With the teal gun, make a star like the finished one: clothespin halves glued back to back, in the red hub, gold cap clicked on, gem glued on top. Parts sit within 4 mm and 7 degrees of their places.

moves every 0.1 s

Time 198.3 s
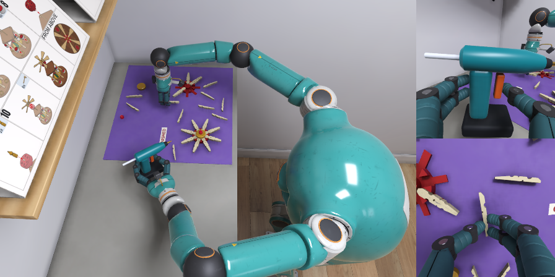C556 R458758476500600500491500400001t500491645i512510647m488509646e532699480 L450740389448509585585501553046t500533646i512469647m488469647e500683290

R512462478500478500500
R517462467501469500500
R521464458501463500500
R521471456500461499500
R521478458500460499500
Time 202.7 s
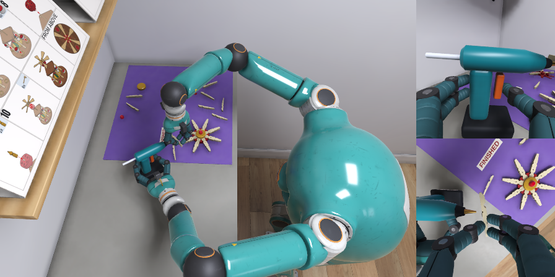C556 R478727402498600502576500565001t500491645i512510646m488509646e524684459 L450740389448509585585501553045t500532646i512470647m488469647e500683290

R506502494500497500500
R504502497
hold
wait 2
Lt500491498i500506499m500507499
Lt500488497i500508498m500509498
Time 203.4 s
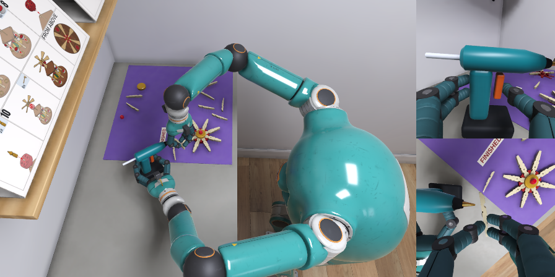C556 R479727400498600502574500567001t500491645i512510646m488509646e524684459 L450740389448509585585501553045t500532646i512470647m488469647e500683290

hold
hold
Li500508499m500509498
Lt500492498i500506499m500507498
Lt500493499i500505500m500506499
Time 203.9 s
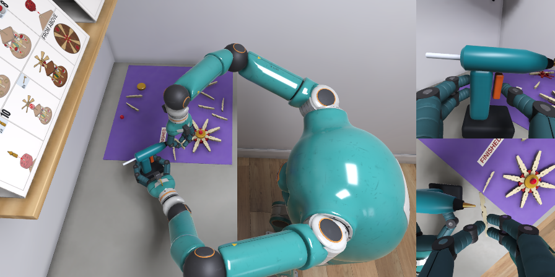C556 R479727400498600502574500567001t500491645i512510646m488509646e524684459 L450740389448509585585501553042t500530645i512471647m488470646e500683290

Lt500494499m500505499
Li500504499
Lt500494499m500505499
Li500504499
Lt500495499
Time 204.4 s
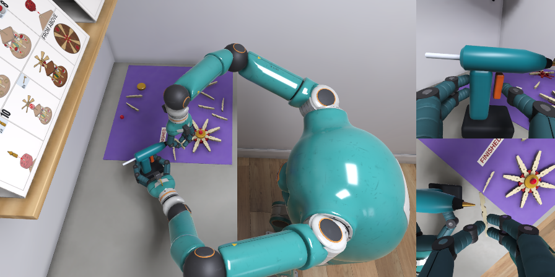C556 R479727400498600502574500567001t500491645i512510646m488509646e524684459 L450740389448509585585501553044t500532646i512470647m488470646e500683290

hold
Lm500504500
hold
hold
R510500506
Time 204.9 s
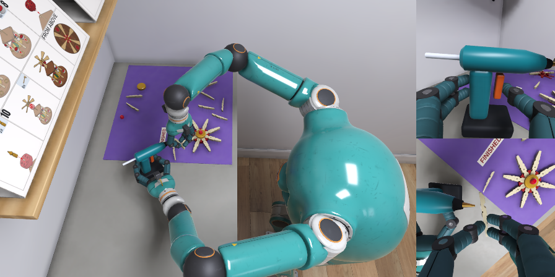C556 R479727400498600502574500567001t500491645i512510646m488509646e524684459 L450740389448509585585501553045t500532646i512470647m488469647e500683290

R521500514500499500500e512497522
R529502524499499499500e518498532
R531505532499498498500
R531510541498495497500
R529515549498492495500
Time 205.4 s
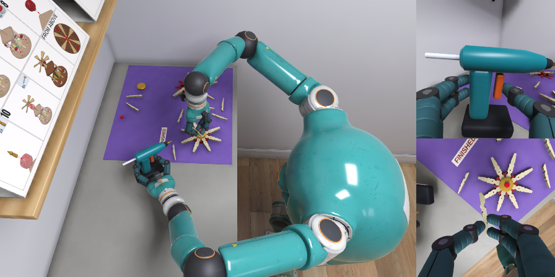C556 R494730415500600500571500570001t500491645i512510646m488509646e534685477 L450740389448509585585501553045t500532646i512470647m488469647e501683290

R529517553497491494500
R528518553497490494500
R528520553497490494500
R527522552497490494500e544507530
R526526550497492495500 Li500504500m500505499
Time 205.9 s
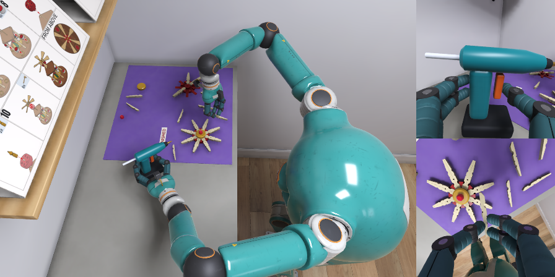C556 R508740443511599495558498582001t500491645i512510646m488509646e556692498 L450740389448509585585501553045t500532646i512470647m488469647e500683290

R524530546498494496500
R520533537498495497500
R515532527498495498500 Li500504499
R508526516
R503519507t500506498i500493497m500495498
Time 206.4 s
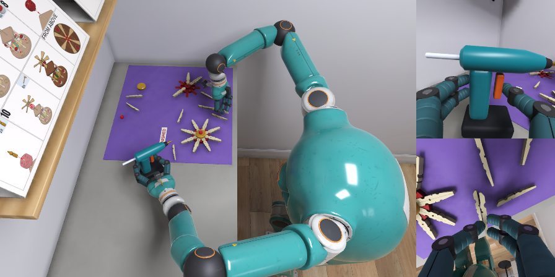C556 R518757461516598492550499587001t500491645i512510646m488509646e572695506 L450740389448509585585501553046t500532646i512469647m488469647e500683290

R501510502
R500503501
hold
hold
R500504499498500501500
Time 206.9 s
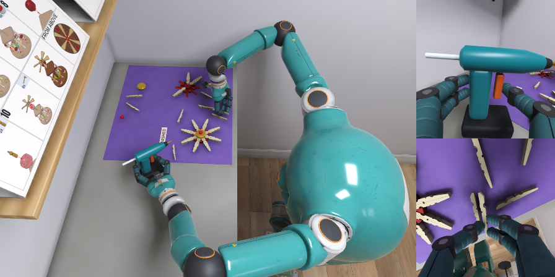C556 R518759461516598491550499587001t500490646i512509646m488509646e572696506 L450740389448509585585501553046t500532646i512469647m488469647e500683290

R499508498496500502500t500505498i500495498m500497499
R499508498497501502500t500502499i500498499m500499499
R499505498498501501500t500499500i500501500m500501500
Rt500498500i500502500m500502500
R500501500t500497500i500504500m500503500
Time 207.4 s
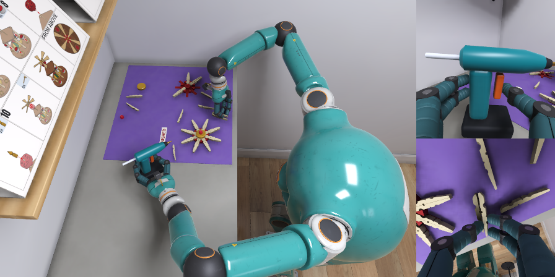C556 R517762460514598487551504586005t500488646i512511646m488510646e574697506 L450740389448509585585501553046t500532646i512469647m488469647e500683290

Rt500496500i500505500m500504500
Rt500491499i500508500m500508500
Ri500506501
Rt500495500
R500500499501499501500
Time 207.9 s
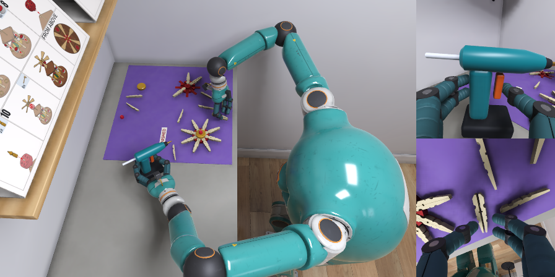C556 R517762461514598487551504586021t500480646i512518647m488518646e574697506 L450740389448509585585501553046t500532646i512469647m488469647e500683290

R498502498504497505500i500501500m500501501
R497503496508495509500
R497504496509495509500
R497504496507496507500
R497504496504498504500
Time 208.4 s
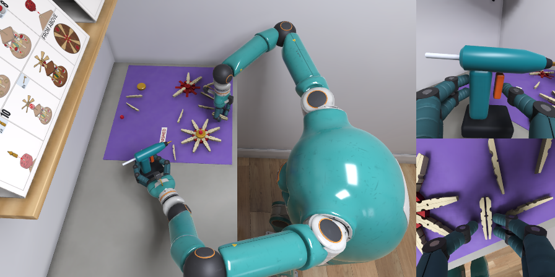C556 R516764459502600499544500590022t500480646i512519647m488519647e573697506 L450740389448509585585501553046t500532646i512469647m488469647e500683290

hold
R500501500
R502501502
R502502503
R501503502t500500499
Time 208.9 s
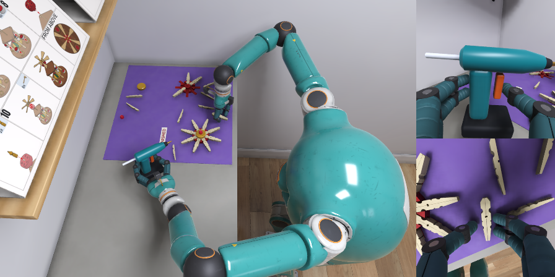C556 R516764459500600500544500590023t500479646i512519647m488519647e573697506 L450740389448509585585501553046t500532646i512469647m488469647e500683290

R501504501t500501499
hold
Rt500505500i500495500m500495500
hold
Ri500495500
Rt500506500i500495500m500494500
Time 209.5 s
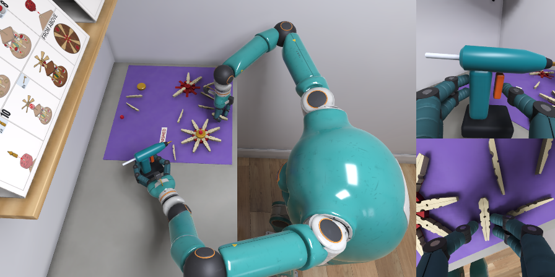C556 R516764459500600500544500590019t500480646i512515647m488518647e573697506 L450740389448509585585501553046t500532646i512469647m488469647e500683290

Rt500506500i500495500m500494500
Rt500507499i500495500m500493499
R500505500t500507499i500495500m500492499
Rt500502499i500499500
hold
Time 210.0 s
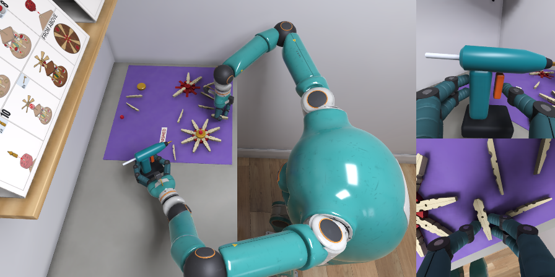C556 R516764460501600500544499590012t500484646i512511648m488516648e573697506 L450740389448509585585501553046t500532646i512469647m488469647e500683290

Ri500500499m500492499
hold
hold
Rm500492499
hold
hold
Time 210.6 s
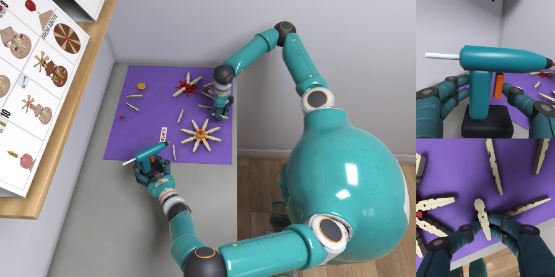C556 R516764460501600501544499590012t500484646i512512647m488515648e573697506 L450740389448509585585501553046t500532646i512469647m488469647e500683290

Rt500503499i500497499m500495498
Rt500506498i500495498m500493497
Rt500509497i500493498m500491497
Rt500508497
R500504499500500501500
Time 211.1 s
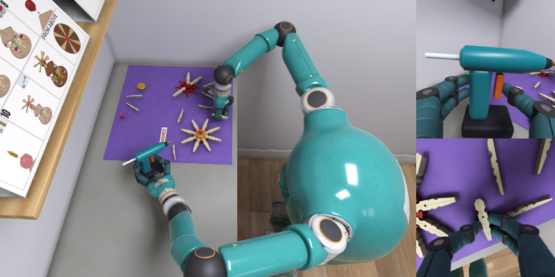C556 R516764460501600501544499590009t500486645i512511647m488514647e573697506 L450740389448509585585501553046t500532646i512469647m488469647e500683290

Ri500493497
hold
hold
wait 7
R499502498
R499498499
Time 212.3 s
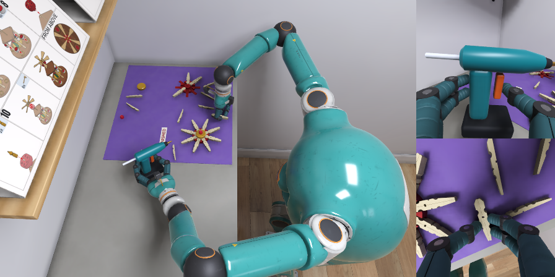C556 R516764460501600501544499590009t500486645i512511647m488514647e573697506 L450740389448509585585501553046t500532646i512469647m488469647e500683290

R499488499
R498478501499502500500
R488477508499512500500m500494497e496492497
R476482515500525500500e489495496
R465489522500536500500e482502495
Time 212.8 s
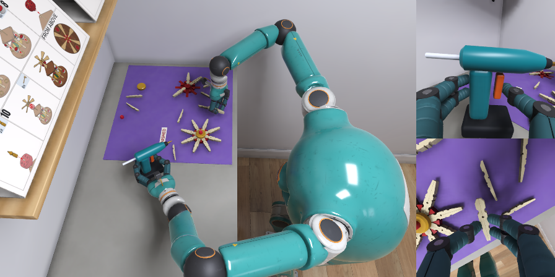C556 R510755463501600500559499580009t500486645i512511647m488513647e571694505 L450740389448509585585501553046t500532646i512469647m488469647e501683290

R457496528500544500500m500494498e476505493
R454501530500547500500
R455503529500547500500
R459506527500543500500
R464506524501537501500
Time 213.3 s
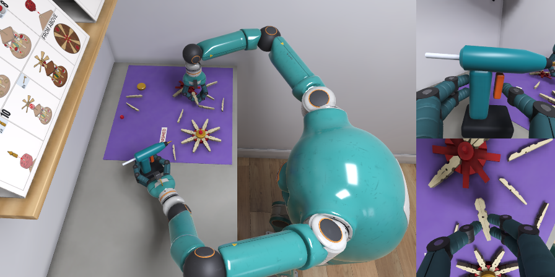C556 R486756477502600499599498510009t500486645i512511647m488513647e557698500 L450740389448509585585501553046t500532646i512469647m488469647e500683290

R473505517501527501500
R483503511501518500500
R492502506501509500500
hold
R500500500500500501500
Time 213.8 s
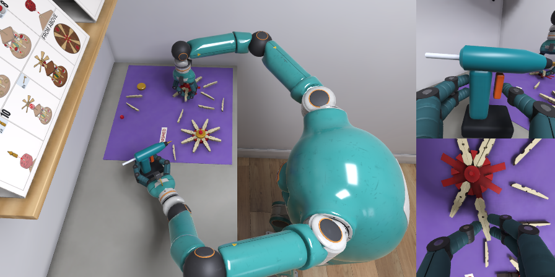C556 R478757483502600499598498480009t500486645i512511647m488513647e550700497 L450740389448509585585501553046t500532646i512469647m488469647e500683290

hold
hold
hold
hold
R500508500501498500500
R501515500501497501500
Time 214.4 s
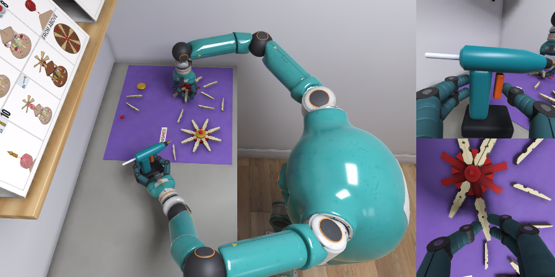C556 R478759482501600500598499482009t500486645i512511647m488513647e551701497 L450740389448509585585501553046t500532646i512469647m488469647e500683290

R501515500
R500509502500499501500
R500505504
R500502507
R500500509
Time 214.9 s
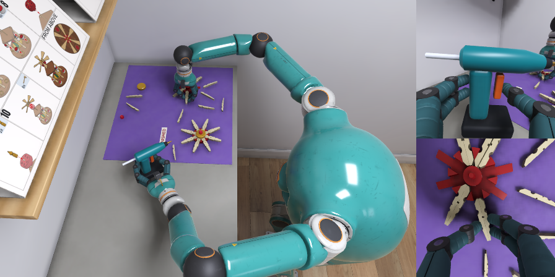C556 R478763484500600500599500483009t500486645i512511647m488513647e552703498 L450740389448509585585501553046t500532646i512469647m488469647e500683290

R501499510
R501500509
R500500508
R500502505i500493497
R500504501t500506498i500495498m500496499
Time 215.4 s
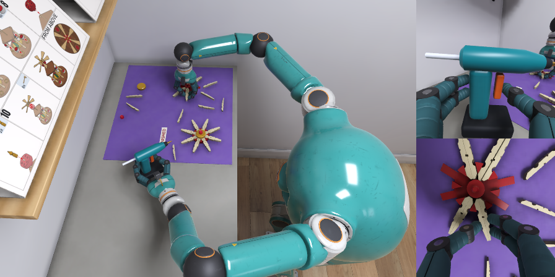C556 R478764488500600500599500483009t500486645i512511647m488513647e552703498 L450740389448509585585501553046t500532646i512469647m488469647e500683290

Rt500502499i500498499m500499499
Rt500499500i500501500m500501500
Rt500498500i500502500m500502500
Rt500497500i500503500m500503500
Rt500496500i500504500m500504500
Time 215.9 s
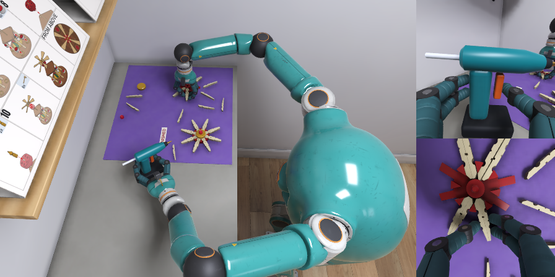C556 R478764488500600500599500483014t500483645i512513647m488516647e552703498 L450740389448509585585501553046t500532646i512469647m488469647e500683290

Rt500497500i500504500
Rt500499500i500504500
hold
hold
R501489500
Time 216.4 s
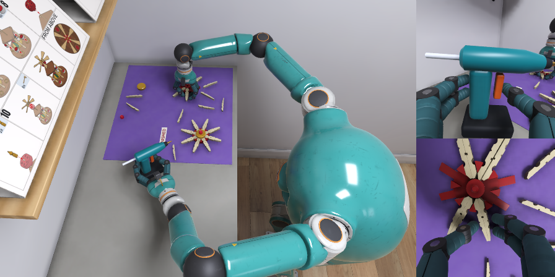C556 R478764488500600500599500483020t500481646i512517647m488518647e552703498 L450740389448509585585501553046t500532646i512469647m488469647e500683290

R503478500500498500500t500501500i500499500m500498500
R513476499500486500500i500499500m500499500e511485505
R525482498500473500500
R535490498500462500500
R541498498500456500500
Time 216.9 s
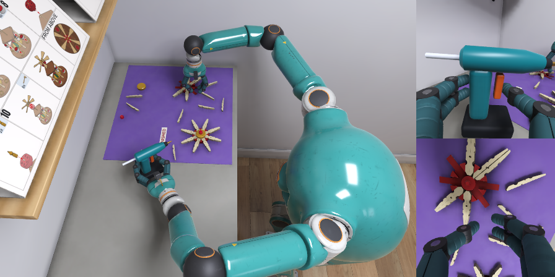C556 R488755488500600500598500519018t500482645i512517647m488517647e561697502 L450740389448509585585501553046t500532646i512469647m488469647e500683290

R540502498500457499500
R535503497500462499500
R525504497500471500500
R516503499500481500500
R508501500500491500500
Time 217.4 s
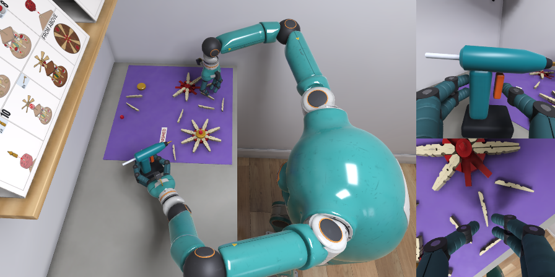C556 R504756487499600500568501573018t500482645i512517647m488517647e577695507 L450740389448509585585501553046t500532646i512469647m488469647e500683290

hold
hold
hold
R499508500500500499500
R498515500
R499517501500500499500
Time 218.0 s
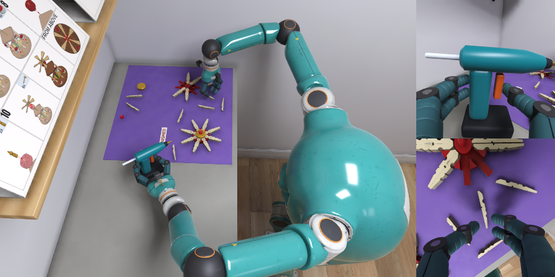C556 R504759487500600500568500574018t500482645i512517647m488517647e576696507 L450740389448509585585501553046t500532646i512469647m488469647e500683290

R500514501t500504500i500496500m500495500
R500511500t500505500i500495500m500494500
R500509499t500505500i500495500m500494500
R500506500t500505500i500495500m500494500
Rt500505500i500495500m500494500
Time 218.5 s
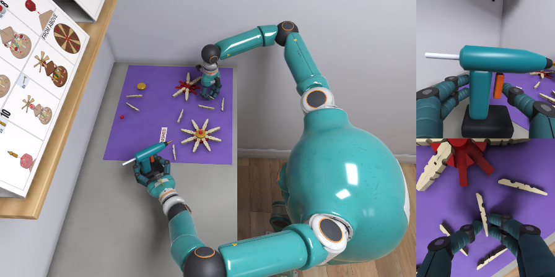C556 R504764487500600500568500574007t500487646i512512647m488512647e576697507 L450740389448509585585501553046t500532646i512469647m488469647e500683290

Rt500505500i500495500
R499503499t500505500i500495500m500494500
Rt500502499i500498499m500497499
Rt500505497i500496497m500494497
Rt500508495i500494496m500492496
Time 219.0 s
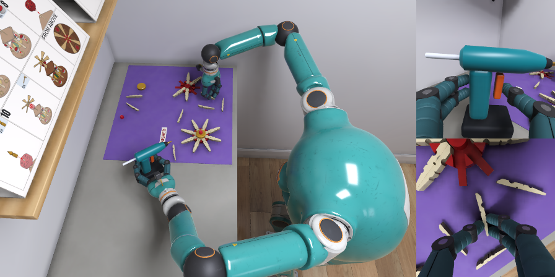C556 R504764487501600500568499574003t500490646i512509647m488511647e576697507 L450740389448509585585501553046t500532646i512469647m488469647e500683290

hold
R500500499t500507497i500494498
R500489499 Lt500495500i500505499
R499476497
R497464485
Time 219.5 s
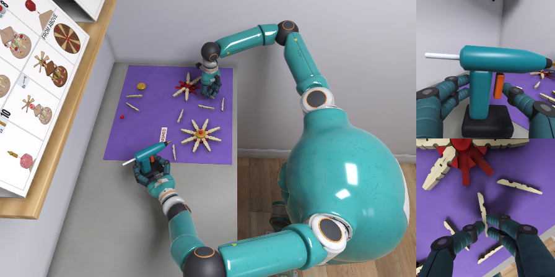C556 R504760487501600500568500574001t500490645i512509647m488509646e576696507 L450740389448509585585501553046t500533646i512470647m488469647e500683290

R495459472500502500500e488491495
R492461458500502500500e479490492
R490466449500502500500e471492489
R489472443500503500500e466493486
R488477441500504500500
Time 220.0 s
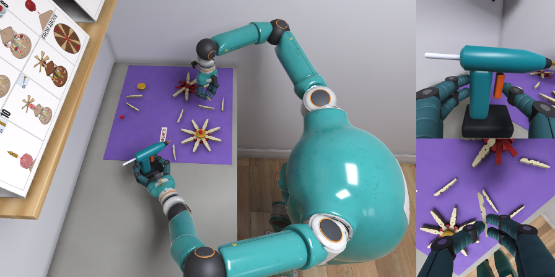C556 R500742467500600501570499572001t500490645i512509647m488509646e564692502 L450740389448509585585501553046t500533646i512470647m488469647e500683290

R488480439500504501500
R488483439499503501500
R488485438499503500500
R487486438500504500500i500493497m500495498
R487487439500504501500e461489460
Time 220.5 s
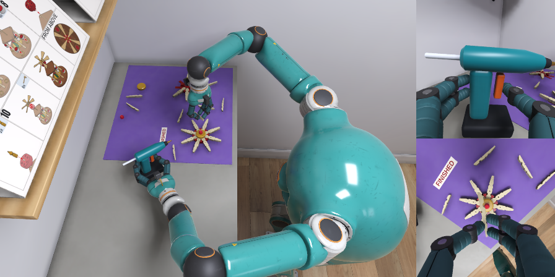C556 R495732435500600501574500567001t500490645i512509647m488509646e541689487 L450740389448509585585501553046t500533646i512470647m488469647e500683290

R485488441500503501500e466489459
R478491450e469493458
R472495460499501500500e474495460
R472498473e481498468
R477499483
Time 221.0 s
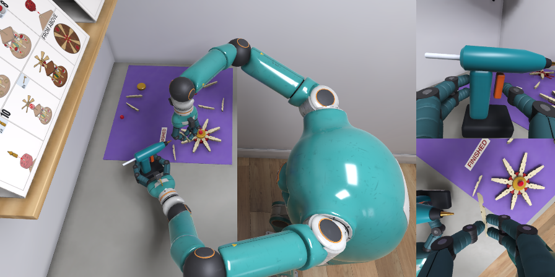C556 R482727407500600501577499563001t500490645i512509646m488509646e526685465 L450740389448509585585501553046t500533646i512470647m488469647e500683290

R482500489500500501500
R487500492
hold
R498500499
hold
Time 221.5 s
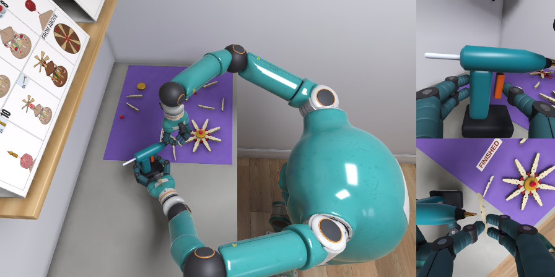C556 R476727403499600501577500563001t500490645i512509646m488509646e523685459 L450740389448509585585501553046t500533646i512470647m488469647e500683290

hold
R500499501500498501500
R500498502501497501500
hold
R500500501500499500500
R500500500
